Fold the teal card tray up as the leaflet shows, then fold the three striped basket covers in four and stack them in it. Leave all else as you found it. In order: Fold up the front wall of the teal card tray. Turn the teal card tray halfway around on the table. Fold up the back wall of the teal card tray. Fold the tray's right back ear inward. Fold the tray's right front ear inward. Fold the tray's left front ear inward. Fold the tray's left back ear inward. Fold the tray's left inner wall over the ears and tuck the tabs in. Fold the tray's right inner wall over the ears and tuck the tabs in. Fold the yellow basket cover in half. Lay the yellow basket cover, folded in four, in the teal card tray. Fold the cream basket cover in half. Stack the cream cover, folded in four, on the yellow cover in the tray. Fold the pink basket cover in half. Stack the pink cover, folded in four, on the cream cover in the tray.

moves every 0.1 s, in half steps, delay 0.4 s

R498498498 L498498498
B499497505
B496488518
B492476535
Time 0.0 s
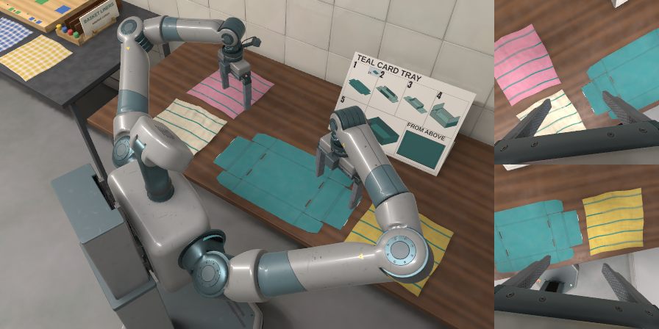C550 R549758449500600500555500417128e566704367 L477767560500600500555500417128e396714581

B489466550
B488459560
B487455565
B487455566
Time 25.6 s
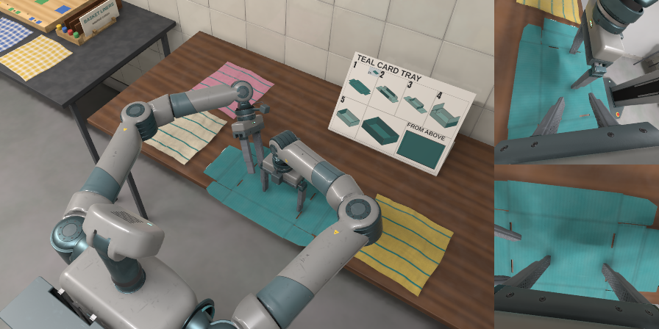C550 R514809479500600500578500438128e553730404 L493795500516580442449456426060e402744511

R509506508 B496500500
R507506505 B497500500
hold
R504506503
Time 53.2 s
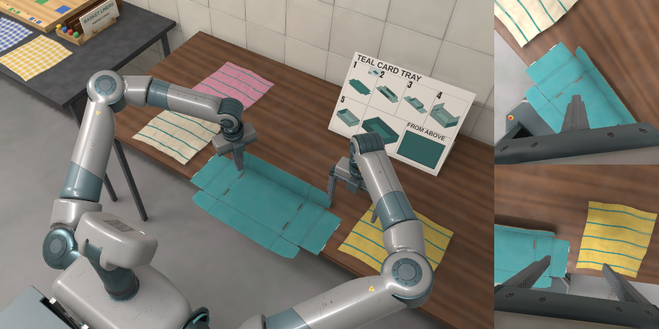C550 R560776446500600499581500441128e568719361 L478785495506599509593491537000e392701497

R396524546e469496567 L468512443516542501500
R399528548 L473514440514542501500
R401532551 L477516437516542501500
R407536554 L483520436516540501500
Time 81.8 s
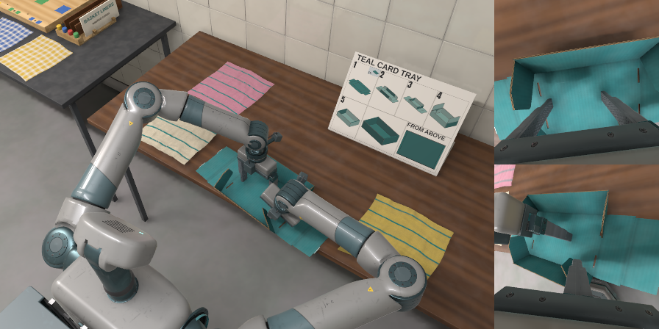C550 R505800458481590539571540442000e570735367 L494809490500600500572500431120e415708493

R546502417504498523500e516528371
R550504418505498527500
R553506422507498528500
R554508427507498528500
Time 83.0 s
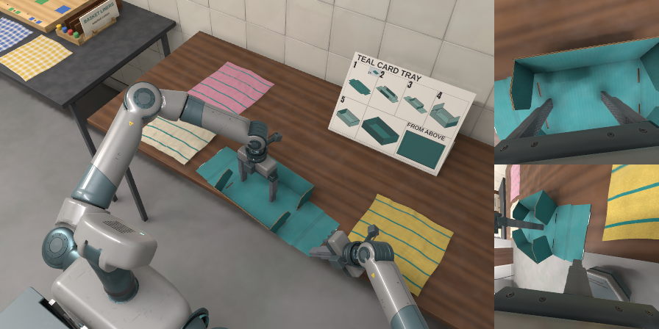C550 R534805425451573547553568449000e575751310 L494809490500600500572500431120e415708493

hold
hold
hold
R483498515e505496517
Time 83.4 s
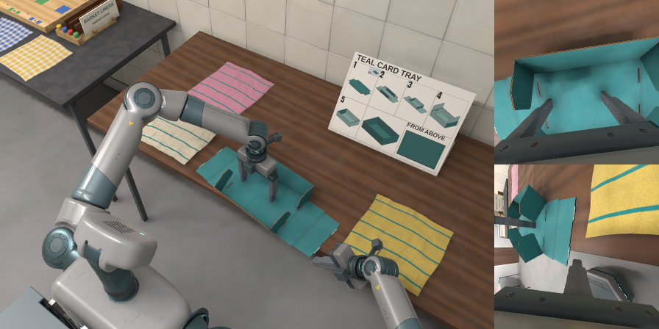C550 R535814423448570549551571451000e573755306 L494809490500600500572500431120e415708493

R468496529e508498534
R468484529e508490532
R480470519e505490517
R487454514e504484513
R485446515
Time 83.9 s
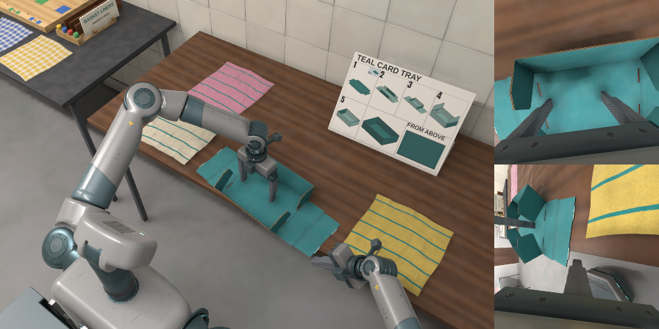C550 R535814424449571549551571451000e574755307 L494809490500600500572500431120e415708493

R479436523504500503500
R472430531507500507500
R466428542510500510500
R464434552514500515524
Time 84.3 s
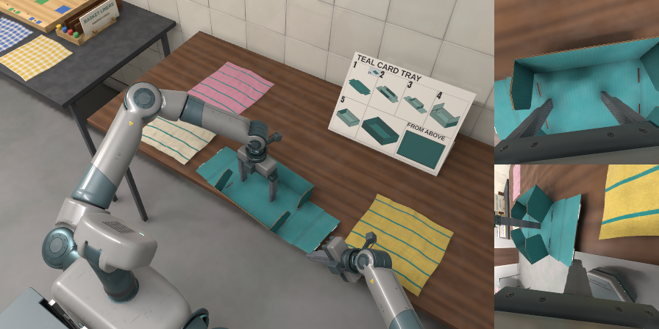C550 R531809427449571549551571451000e574753310 L494809490500600501572500431120e415708493

R473450560519500520500
R486470565522500522530
R499488571526500525500
R504500576526500525500
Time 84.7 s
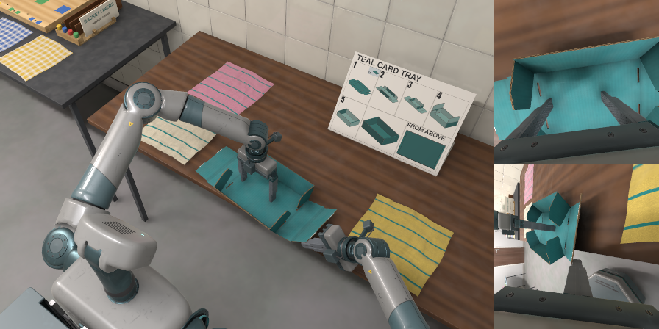C550 R527798432446567551548574454003e575751313 L494809490500600501573500431120e415708493

R503502580524502525500
R501500580520502522500e498552553
R495498568517502517500e498538553
R492500555512502510500e498528544
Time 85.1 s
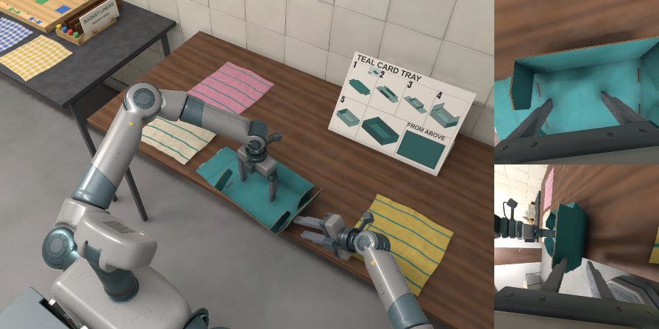C550 R524793443438552558538585464048e576755319 L494809490500600501573500431120e415708493

R484496540507502505500e498522534
R480490529e499508528
R479488523
R478490518
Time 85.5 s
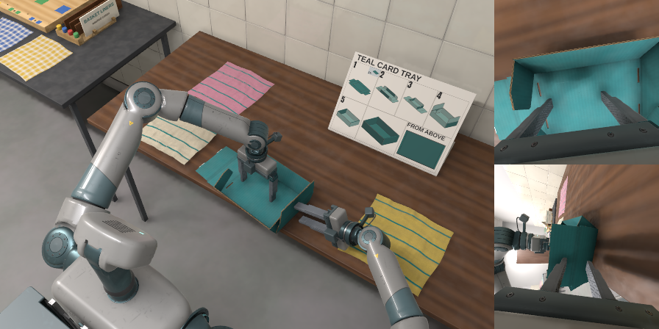C550 R525793456432536564526593475048e576764327 L494809490500600501573500431120e415708493

R481494517
R483496513
hold
hold
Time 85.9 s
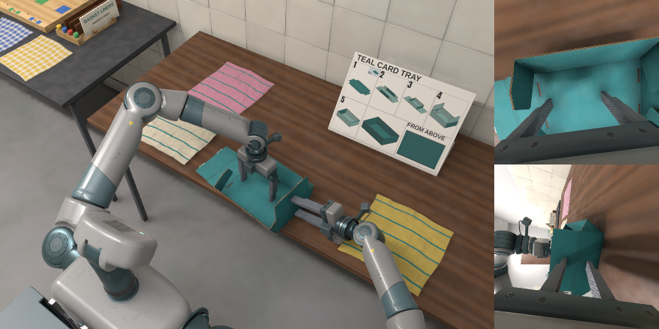C550 R522792461432534565524594476048e575766332 L494809490500600501573500431120e415708493

hold
hold
R493500505488498490500
R491502506478498478500
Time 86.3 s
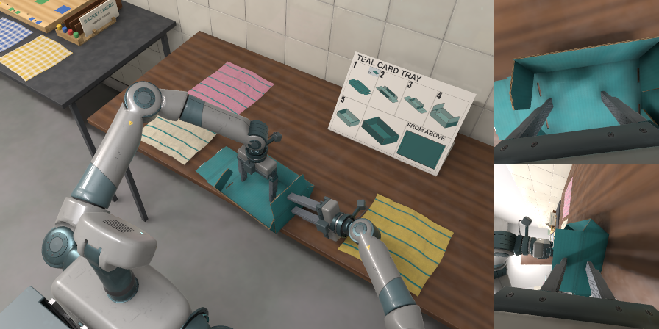C550 R520791463432534565524594476048e575765335 L494809490500600501573500431120e415708493

R490502508469500468500
R491504506468500465500
R493506507468500465500e497404560 Le504512503
R493508507468500465500
R493512505466500465500
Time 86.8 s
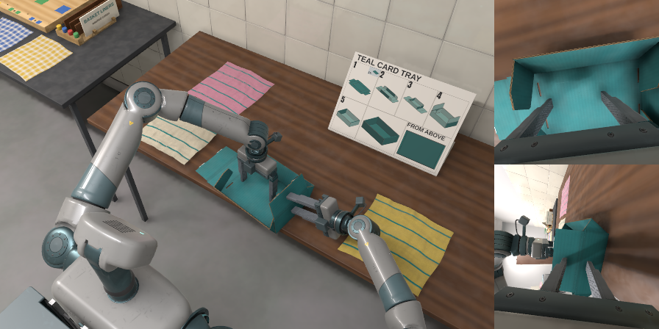C550 R519791463433540563529591472048e576761337 L494809490500600501573500431120e415708493

R493514505466500465500
R493514505466500465500
R495516503466500465500
R495516503466500465500
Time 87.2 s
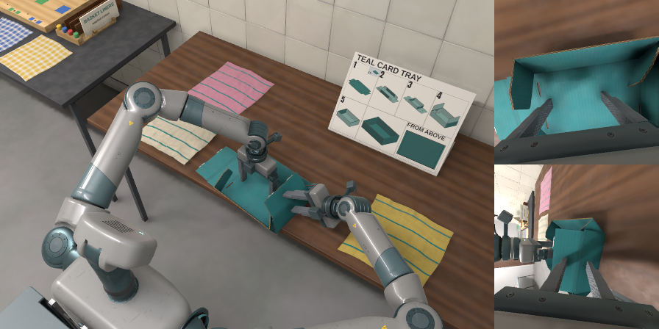C550 R518792464442561555544579458049e576745346 L494809490500600501573500431120e415708493

R498518502468500465500
R498514502476500475500
hold
hold
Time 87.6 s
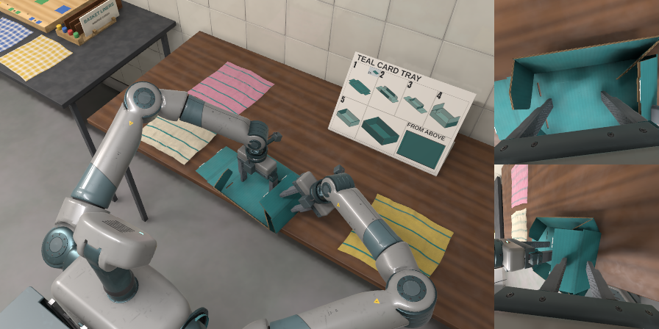C550 R517793465457580541558560445049e572732359 L494809490500600501573500431120e415708493

hold
R500512500507500507500e509516483
R500504498517500519500e523536453
R505500495525500527500
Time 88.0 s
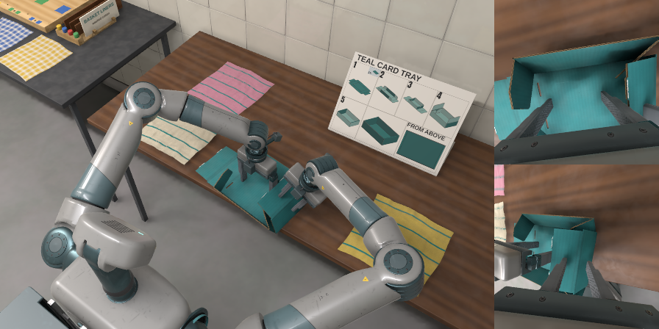C550 R517794465471592528566540437048e567724368 L494809490501600501573500431120e415708493

R508496491529500532500
R513494486531500532500
R515496483531500532500
R521500477533500533500
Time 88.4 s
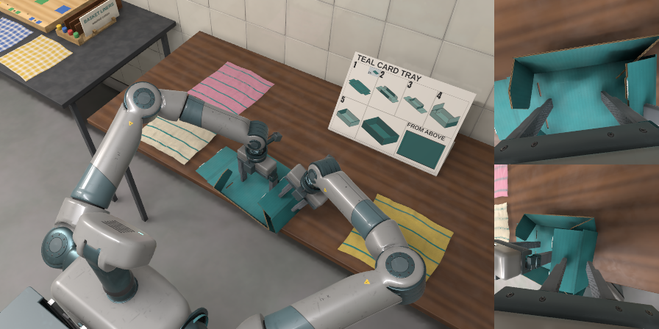C550 R517794466469590530565543438049e569726365 L494809490501600501573500431120e415708493

R528504473533500533500
R535508466533500533500
R542512459531500532500
R550514452529502530500e495582409
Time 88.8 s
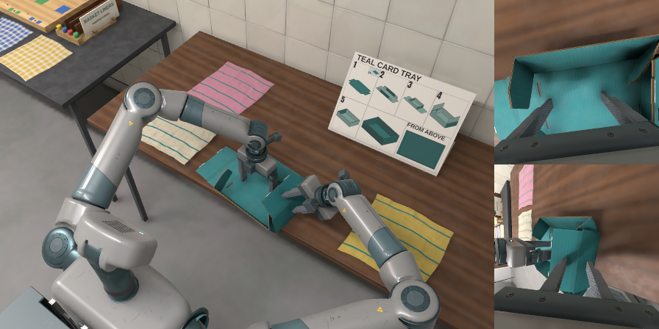C550 R518793464452576544555565447048e575739351 L494809490500600500573500431120e415708493

R552512453525502527500e491570419
R537508466517502517500e492546446
R517504483e496522479
hold
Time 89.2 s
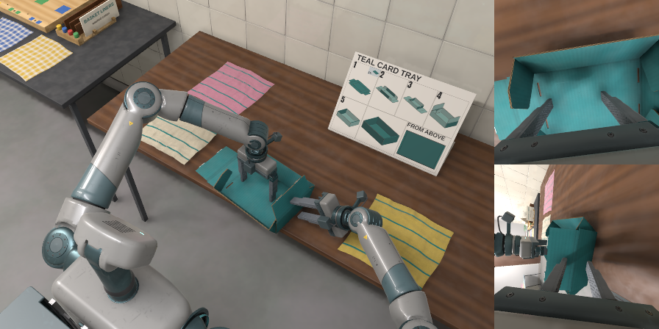C550 R524794458438553558538585464048e577755335 L494809490500600501573500431120e415708493

hold
R500500500500500500500
hold
hold
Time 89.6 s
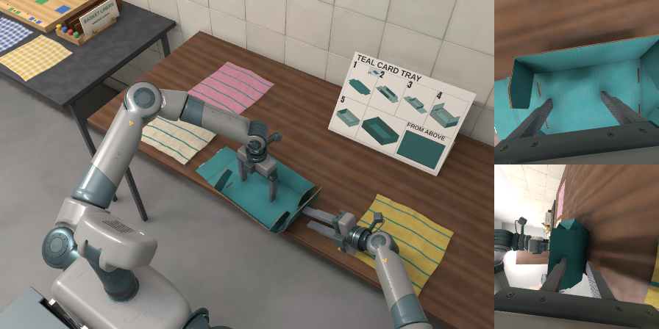C550 R531796452433538564527593474048e575763324 L494809490500600501573500431120e415708493

L496486499500506500500
L496456499500512500500
L496432499500518500500
L494424501500522500472e487472493
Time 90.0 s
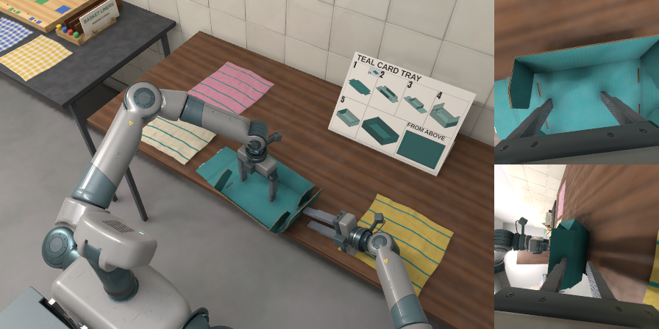C550 R532796452433537564527593474048e575763324 L494809490500600501573500431120e415708493

L494436501500526500500e489480496
L493450505500532500500e490488498
R498500500 L491460504500536500500e489496502
L489464506500540500500e487498504
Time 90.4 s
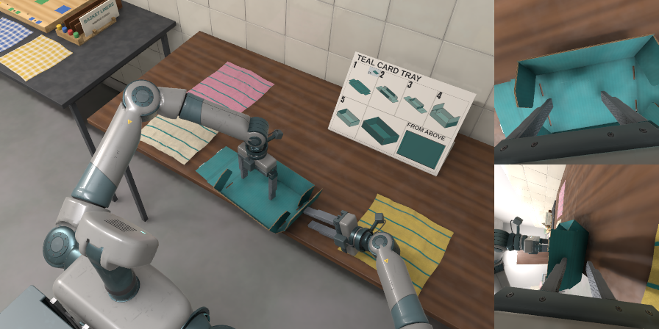C550 R532796452433537564527593474048e575763324 L494803490500600500569500427120e413706493

L486466508500540500500e487500506
L484468507500542500500e486502508
L484474509500542500500e486506510
L482480511500544500500e486508510
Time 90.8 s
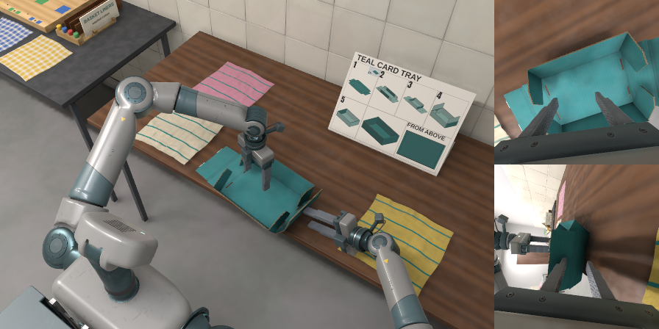C550 R532796452433537564527593474048e575763324 L493794491500600500554500416092e411702492

L481488513500544500500
L479494512500544500500
L481496513500544500500
L479498514500544500500
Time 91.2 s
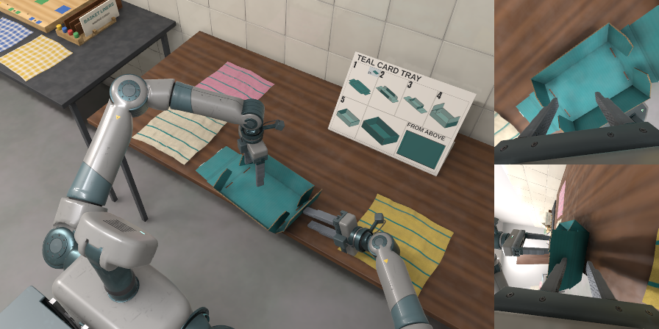C550 R532796452433537564527593474048e575763324 L491788492500600500532500405092e407702493

L479498516500544500500
L479500516500544500500e486514512
L476500518500544500500e484512511
L476500518500544500500e484512511
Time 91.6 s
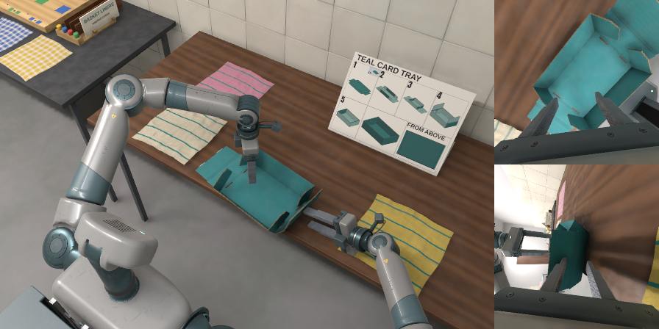C550 R532796452433537564527593474048e575763324 L488787494500600500505500400092e404704495

L476500520500542500500
L476500522500540500500
L476500520500538500500
L476500520500538500500
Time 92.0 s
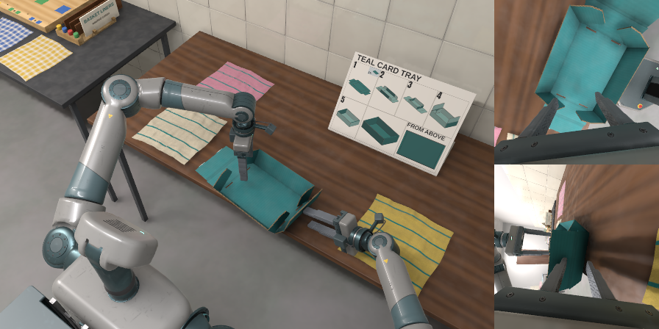C550 R532796452433537564527593474048e575763324 L485787497500600500482500402092e400706497

L474502520500536500500
L476502520500534500500
L478502518500532500500
L479500516500528500500e487508506
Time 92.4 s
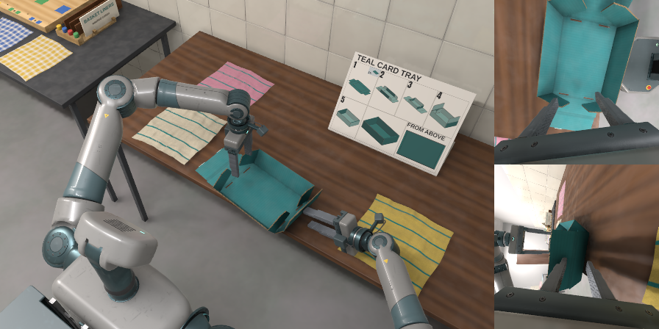C550 R532796452433537564527593474048e575763324 L481787500500600500458500409092e396708500

L484500511500518500500e491504502
hold
hold
hold
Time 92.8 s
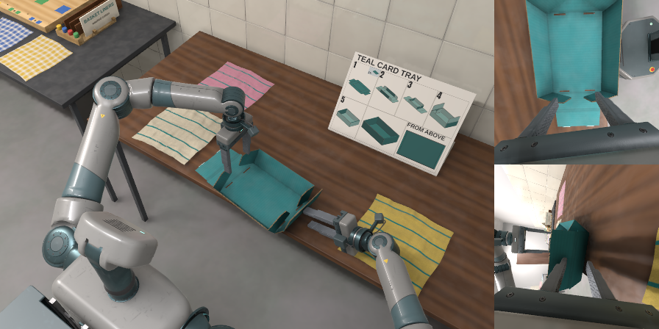C550 R532796452433537564527593474048e575763324 L477788504500600500437500422092e392711501

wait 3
L496498499
hold
hold
L498506498
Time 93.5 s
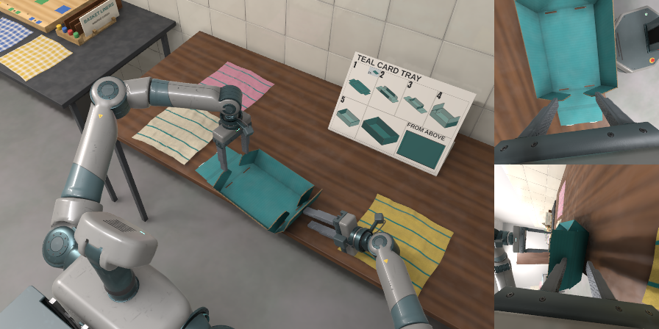C550 R532796452433537564527593474048e575763324 L475788506500600500431500427092e390711502

L499512496
L499518496
L498518498500502500492
L498516500
L498518500500500500493
L498522500
L498524500500500500493
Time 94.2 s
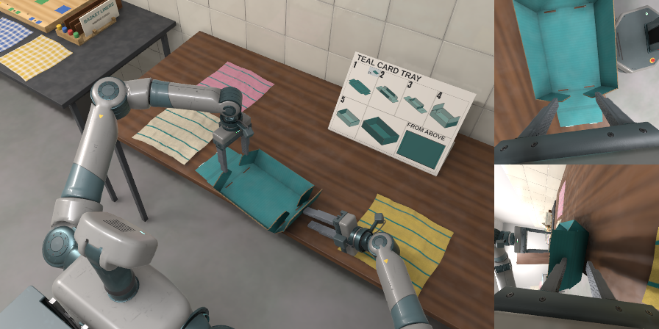C550 R532796452433537564527593474048e575763324 L475789505500600500431500427092e391712502

L498530500
L498528500
L496532499
L496536499
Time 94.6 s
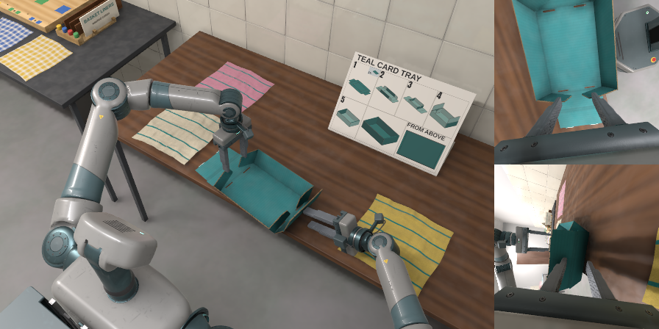C550 R532796452433537564527593474048e575763324 L475790505500600500431500428075e391712502

hold
hold
L496520499
L498506500498500502494e504500499
